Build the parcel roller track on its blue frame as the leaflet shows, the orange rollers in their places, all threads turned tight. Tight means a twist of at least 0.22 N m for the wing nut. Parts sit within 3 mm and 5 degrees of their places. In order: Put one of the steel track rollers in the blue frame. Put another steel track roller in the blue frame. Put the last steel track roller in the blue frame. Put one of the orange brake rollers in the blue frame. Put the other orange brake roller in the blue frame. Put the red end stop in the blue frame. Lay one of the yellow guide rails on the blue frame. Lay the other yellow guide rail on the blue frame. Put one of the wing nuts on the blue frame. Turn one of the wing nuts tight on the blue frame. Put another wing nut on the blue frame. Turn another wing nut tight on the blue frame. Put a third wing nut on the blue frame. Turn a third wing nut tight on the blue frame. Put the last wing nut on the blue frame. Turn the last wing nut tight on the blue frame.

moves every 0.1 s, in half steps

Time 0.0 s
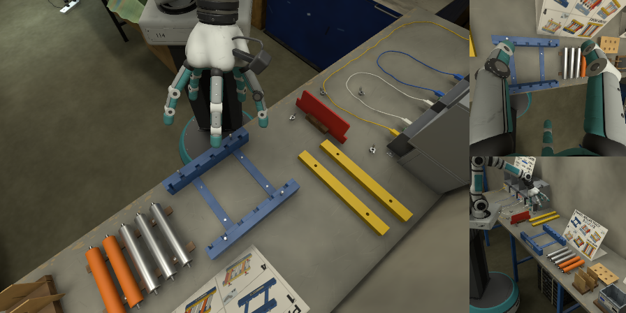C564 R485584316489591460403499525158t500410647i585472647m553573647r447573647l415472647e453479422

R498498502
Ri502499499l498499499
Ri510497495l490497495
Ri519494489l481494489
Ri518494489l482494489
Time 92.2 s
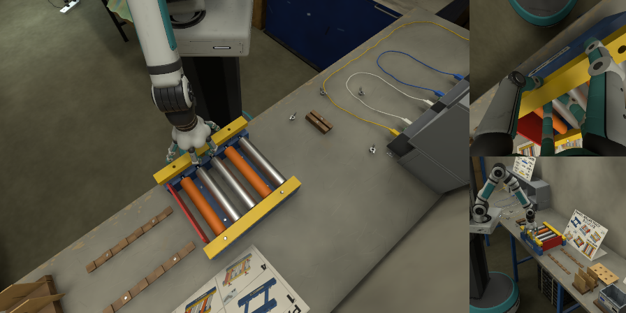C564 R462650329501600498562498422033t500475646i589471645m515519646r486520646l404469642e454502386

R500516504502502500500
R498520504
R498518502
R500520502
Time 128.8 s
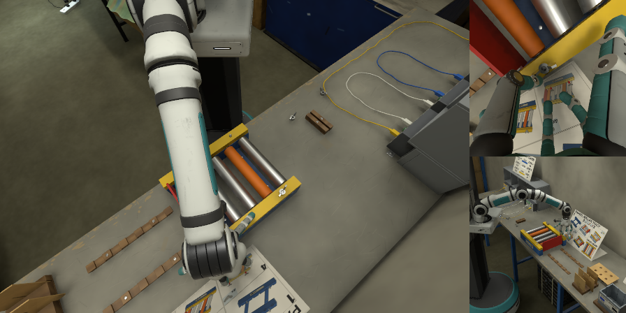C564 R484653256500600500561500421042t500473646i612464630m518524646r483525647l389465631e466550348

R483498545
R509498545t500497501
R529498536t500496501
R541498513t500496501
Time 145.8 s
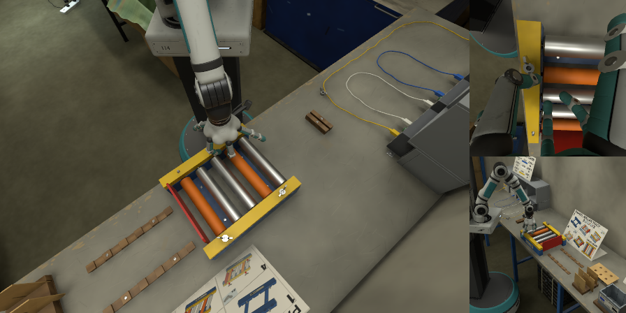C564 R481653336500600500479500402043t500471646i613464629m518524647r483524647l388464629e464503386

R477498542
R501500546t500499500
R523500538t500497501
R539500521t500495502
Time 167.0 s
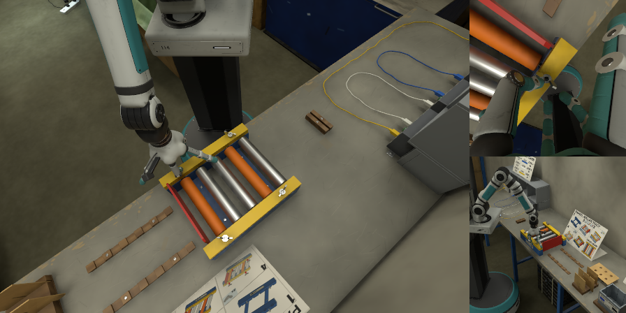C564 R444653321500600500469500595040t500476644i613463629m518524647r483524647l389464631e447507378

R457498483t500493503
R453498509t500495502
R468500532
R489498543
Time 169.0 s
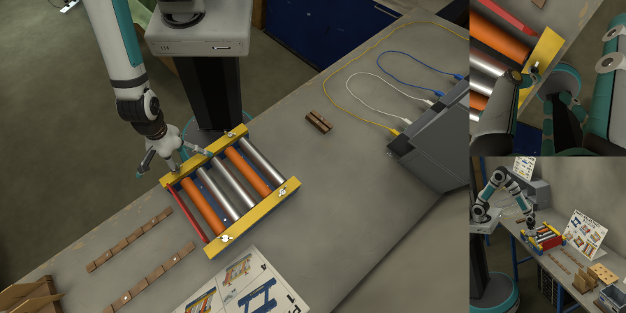C564 R442654326500600499470501595044t500470647i613463629m518524647r483524647l389464631e445505381

R525500464
R501500456l498499498
R479500460t500494502
R464500475t500492503
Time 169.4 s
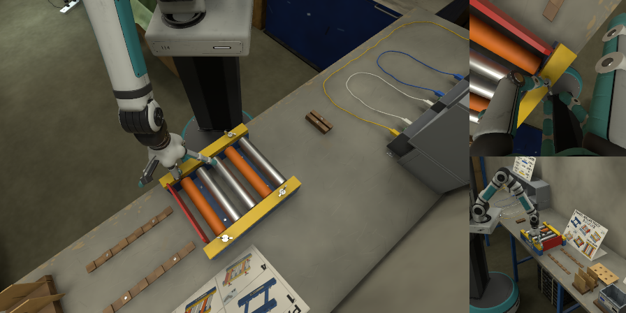C564 R443654319500600500469500595041t500474646i613463629m518524647r483524647l388464630e446508377

R460498495t500494502
R465496511
R474498522
R484498527t500502499
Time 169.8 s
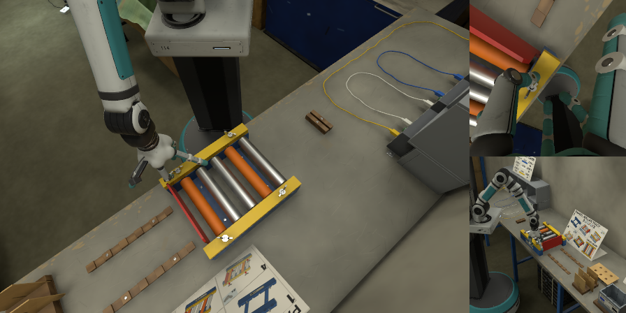C564 R436654320500600500469501595047t500465648i613463629m518524647r483524647l387463629e443507377

R492498527t500504499
R498500528t500506498
R500500526t500510497
R504500526t500512496
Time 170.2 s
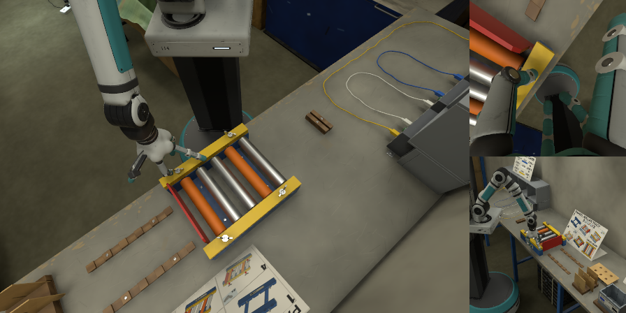C564 R435654323500600499469501595051t500460649i613463629m518524647r483524647l387463629e442506380

R504500524t500516495
Rt500518494
Rt500521494
Rt500523493
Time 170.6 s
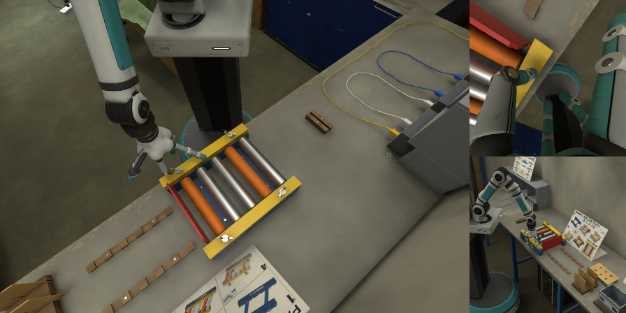C564 R435654324500600498470502595051t500459649i613463629m518524647r483524647l387463629e442505381

Rt500525492
Rt500526491
Rt500527490
Rt500528489
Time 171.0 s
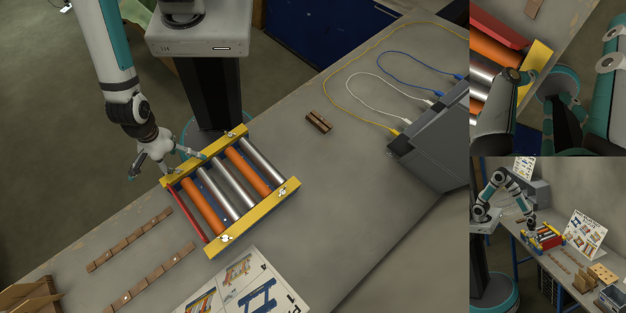C564 R435654324500600498470502595049t500462649i613463629m518524647r483524647l387463629e443505381

Rt500529488
R503500518t500529487
R503500508t500530486
R502500498t500530485
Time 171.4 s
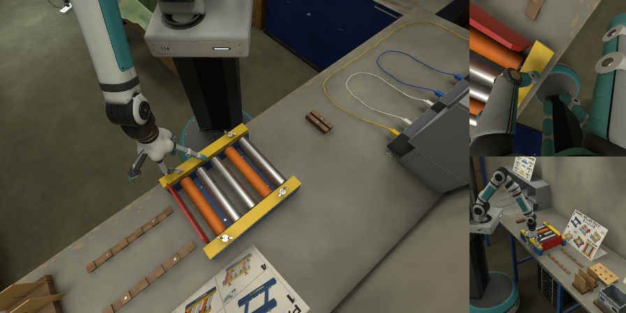C564 R436654323500600498470502595046t500466648i613463629m518524647r483524647l387463629e443505380

R501500490t500528485
R499496488t500525486
R499490490
R503488492t500512493
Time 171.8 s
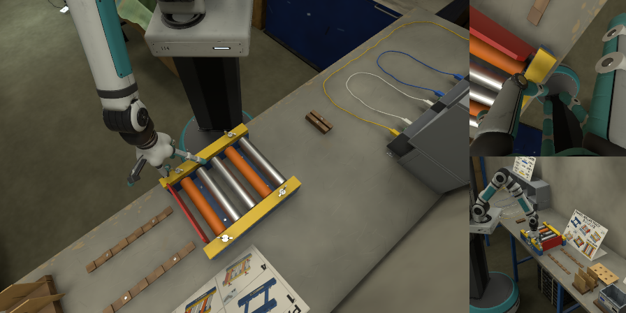C564 R436653320500600500469500595029t500492635i613463629m518524647r483524647l387463629e443507378

R503490490t500485509
Rt500478512
R500500500t500480510
hold
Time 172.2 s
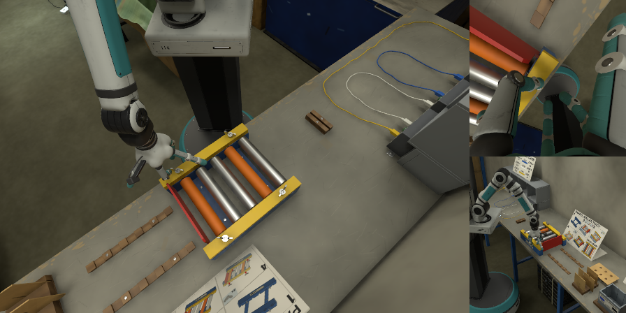C564 R436653319500600500469500595041t500474645i613463629m518524647r483524647l387463629e443507378

hold
hold
R498482502t500496500m502503500r498502500
R498464502t500493500m504506500r496505500
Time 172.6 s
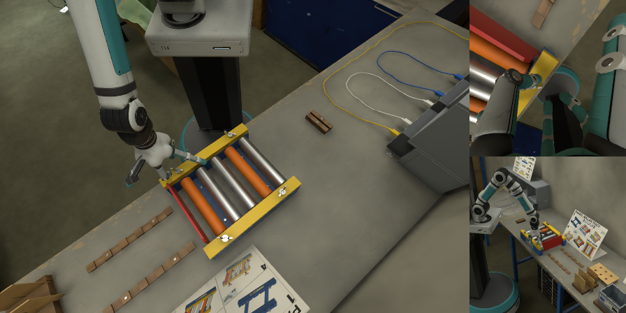C564 R436650319500600500469500595046t500469646i613463629m518525647r482525647l387463629e443506379

R498442504492500501500t500490500m506508500r494508500
R498428506486500503500t500489500m507509500r493509500
R493418514480500503500t500489500m507510500r493510500
R489414519478500504500t500491500r494508500
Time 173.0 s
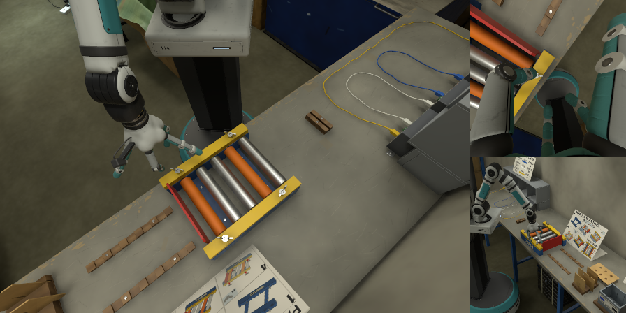C564 R435634320498599488469511594073t500455647i613463629m526536647r474536647l387463629e444498393

R482420523480500505500t500495500
R480432525482500503500
R484450521486500501500
R489466515492500501500
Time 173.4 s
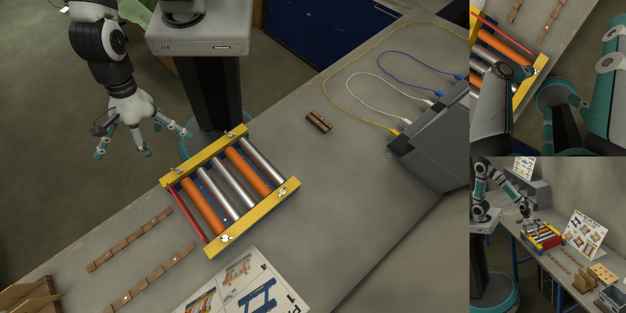C564 R432621324496597475469523592080t500452647i613463629m528538647r472539647l387463629e446491412

R493482508
R498494504500500500500
hold
hold
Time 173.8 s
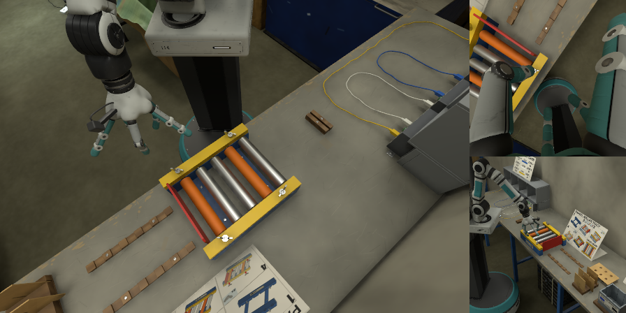C564 R432620325496597475469523592080t500452647i613463629m528538647r472539647l387463629e446491415

hold
hold
hold
hold
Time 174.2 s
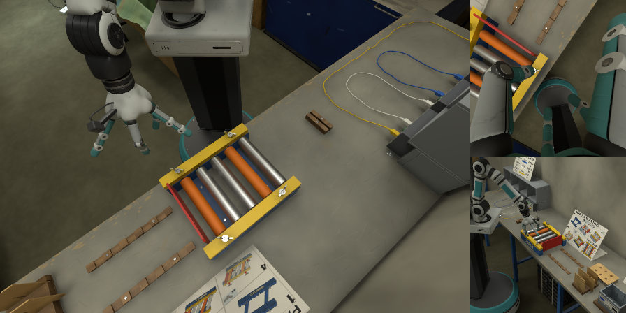C564 R432620325496597475468523592080t500452647i613463629m528538647r472539647l387463629e446491415

hold
hold
hold
hold
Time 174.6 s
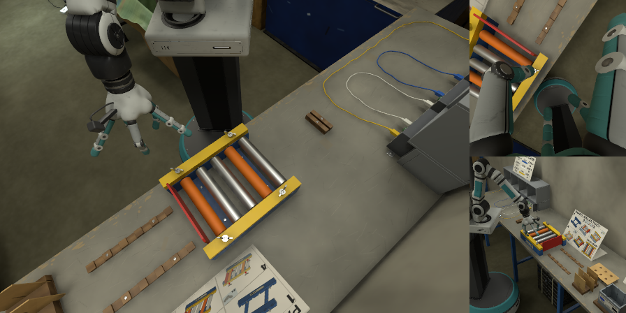C564 R432620325496597475468523592080t500452647i613463629m528538647r472539647l387463629e446491415

done
